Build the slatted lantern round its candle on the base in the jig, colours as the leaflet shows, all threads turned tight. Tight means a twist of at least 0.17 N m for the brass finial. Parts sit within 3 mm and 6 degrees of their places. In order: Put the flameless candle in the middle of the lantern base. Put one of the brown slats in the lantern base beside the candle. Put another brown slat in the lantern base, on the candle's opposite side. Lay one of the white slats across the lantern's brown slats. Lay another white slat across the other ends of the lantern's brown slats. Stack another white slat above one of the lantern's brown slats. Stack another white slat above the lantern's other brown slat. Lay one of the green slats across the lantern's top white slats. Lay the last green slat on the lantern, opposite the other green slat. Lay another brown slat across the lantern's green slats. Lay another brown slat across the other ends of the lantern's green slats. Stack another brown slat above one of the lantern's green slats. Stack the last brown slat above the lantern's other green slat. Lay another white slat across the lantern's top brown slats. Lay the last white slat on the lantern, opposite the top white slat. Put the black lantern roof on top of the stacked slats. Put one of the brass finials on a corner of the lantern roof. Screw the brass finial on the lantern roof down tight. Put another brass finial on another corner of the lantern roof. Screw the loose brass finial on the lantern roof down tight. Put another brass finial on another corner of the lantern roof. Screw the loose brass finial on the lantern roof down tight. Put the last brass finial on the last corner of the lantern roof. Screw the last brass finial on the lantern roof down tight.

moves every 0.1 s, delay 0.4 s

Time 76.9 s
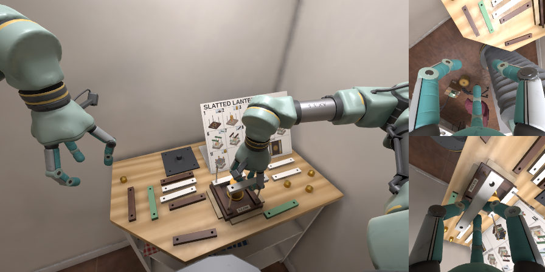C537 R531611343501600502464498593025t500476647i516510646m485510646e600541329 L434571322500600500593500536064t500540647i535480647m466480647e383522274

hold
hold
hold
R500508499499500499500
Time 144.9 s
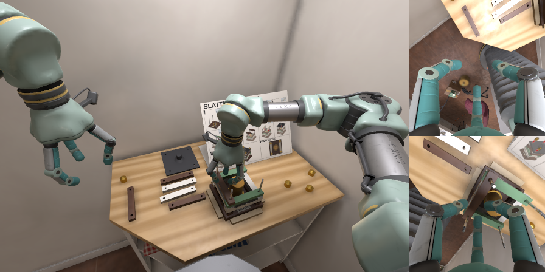C537 R515615349495600497594506532032t500473647i519513645m482513646e586549338 L434571322500600500593500536064t500540647i535480647m466480647e383521274

R474526495501539499500
R476528495501539500500i501500500
R478529495502539500500
R479530496502539501500
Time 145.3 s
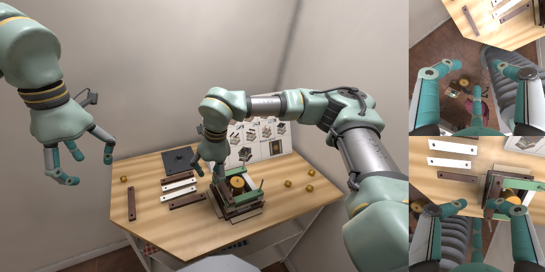C537 R502610348495600499599504489042t500471646i524515646m475515647e575550343 L434571322500600500593500536064t500540647i535480647m466480647e384521274

R480530496501538501500
R482527497501534501500
R485523497501530501500
R489518497502523501500
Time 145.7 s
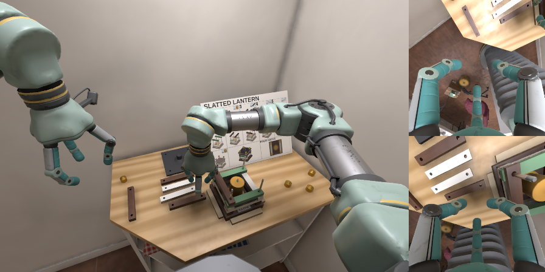C537 R494620347497600502585504447043t500471646i525514646m475515646e565560345 L434571322500600500593500536064t500540647i535480647m466480647e384521274

R492513497501517501500
R496506498501510501500
R498502499
R500499499
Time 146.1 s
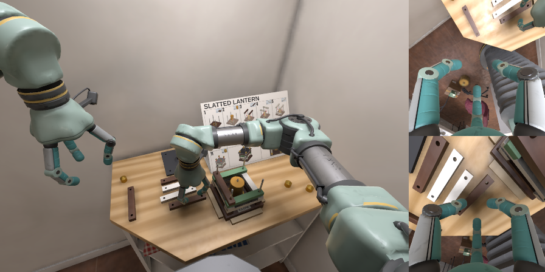C537 R486632346498600505548506413043t500471646i525514646m475515646e558570345 L434571322500600500593500536064t500540647i535480647m466480647e384521274

hold
hold
hold
hold
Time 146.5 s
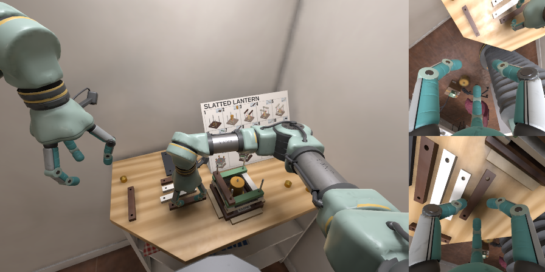C537 R484636346498600507533507406043t500471646i525514646m475515646e555574345 L434571322500600500593500536064t500540647i535480647m466480647e384521274

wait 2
R501504500496500499500t500502500i498499500m503498500
R500510500493501498500t500505499i494497498m507496498
R499515500494501498500t500501500i498499500m502499500
R499516499i501501501m498501501
R501515499m496502501
R501513499500500500500
R501510499
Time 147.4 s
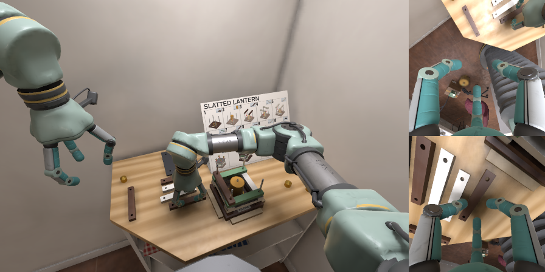C537 R484637346498600504533504406041t500472646i525514646m476514646e555575345 L434571322500600500593500536064t500540647i535480647m466480647e384521274

R500507499
R500503499
hold
hold
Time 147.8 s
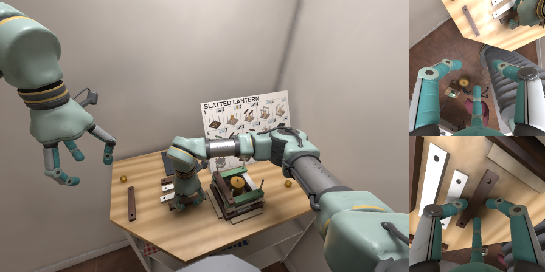C537 R484643346500600500533500406040t500472646i524514647m476514647e554578344 L434571322500600500593500536064t500540647i535480647m466480647e384521274

hold
Rt500507500i495497500m507496500
Rt500510500m509495500
Rt500504500m506497500
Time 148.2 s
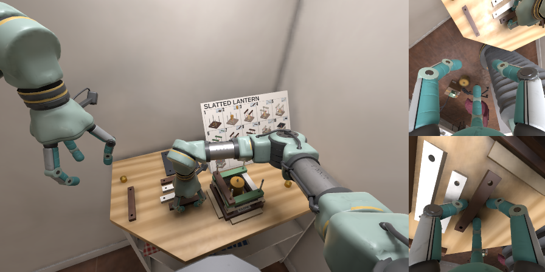C537 R484646346500600500533500406041t500472646i524514647m475514647e554580343 L434571322500600500593500536064t500540647i535480647m466480647e384521274

Rt500499500i495497500m500499500
Ri495496499
Rt500504499i498498499m503497499
Rt500508498i494496497m508495497
Ri495496497m509495497
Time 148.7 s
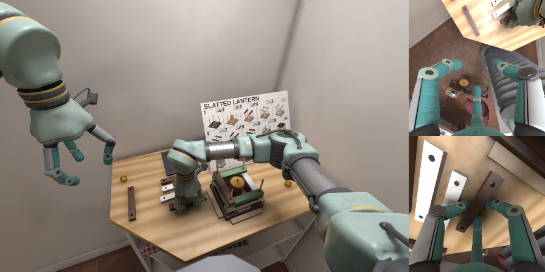C537 R484645346500600500533500406031t500477647i521513647m481512647e554580343 L434571322500600500593500536064t500540647i535480647m466480647e384521274

R500492499500501500500i494495497
R500479499500502500500m503495498
R500466499500511500500i497496498m504495498
R500458499500525500500t500507497
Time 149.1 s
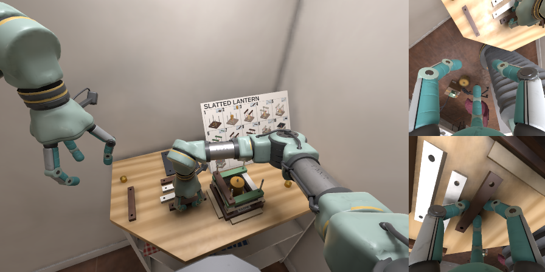C537 R484645346500600500533500406027t500477647i517511646m483511646e554580343 L434571322500600500593500536064t500540647i535480647m466480647e384521274

R502456499500537500500
R504456500500542500500
R509458501500543500500
R515460502500543499500
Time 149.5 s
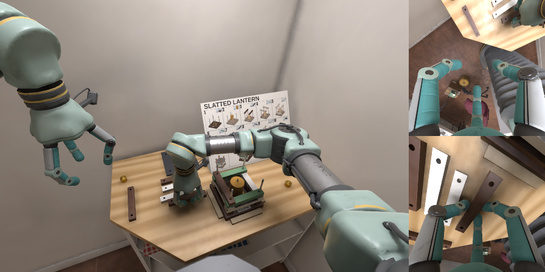C537 R484638346500600500525500403024t500477647i515511645m486511646e554576344 L434571322500600500593500536064t500540647i535480647m466480647e384521274

R522463503500543499500
R528466505500542500500
R532471506500542500500i499496499m502495498e525495497
R535474507500543500500e530495495
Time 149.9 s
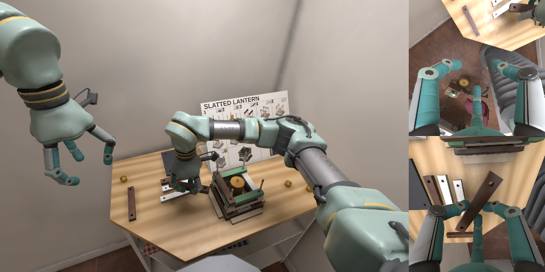C537 R485624346500600500479500402023t500477647i515511645m486511646e555570345 L434571322500600500593500536064t500540647i535480647m466480647e384521274

R539477507500539500500e532488494
R545478508500531500500
R554482510500520500500
R562486512499510500500
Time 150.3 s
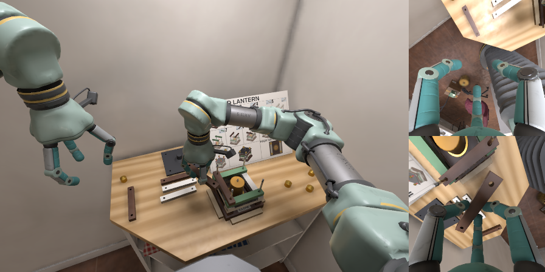C537 R494611348500600500431500428023t500477647i515511645m486511646e563566345 L434571322500600500593500536064t500540647i535480647m466480647e384521274

R563492512
R558499510
R544506507
R527513504
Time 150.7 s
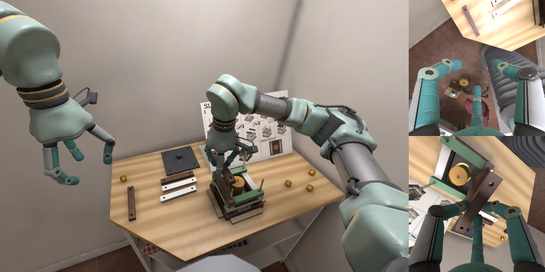C537 R514602352500600500407500464023t500477647i515511645m486511645e578562341 L434570322500600500593500536064t500540647i535480647m466480647e384521274

R511513502501500499500m501494499
R503508500
hold
Ri497497499m503496498
